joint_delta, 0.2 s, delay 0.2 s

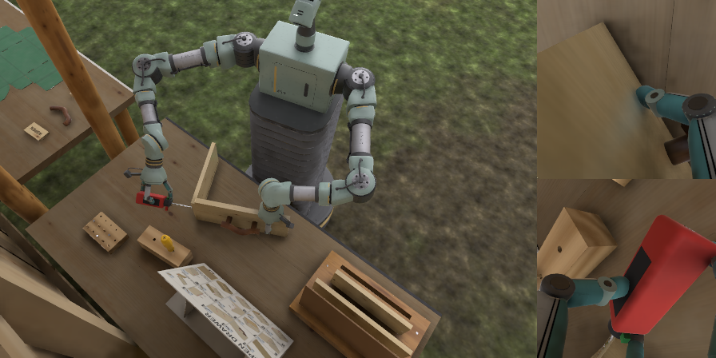R joints 82 59 -104 97 69 -48 -121, 608 -347 856, 58 11 -81, -80 -12 -59, 81, tips 0 -5 136, 61 45 147, -48 43 150. L joints 78 25 -96 96 -132 96 56, 492 86 820, 2 0 -100, 98 21 2, 11, tips 0 18 145, 5 -11 140, -5 -10 140. Torso joints 357. Base. Camera 1054 302 2141, -48 -20 -86, -41 91 2

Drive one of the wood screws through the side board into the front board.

R501487498508501483519485t500528471i475472504m522466500 L484495496479505488488532t500457465i468526459m533526458 B500500500
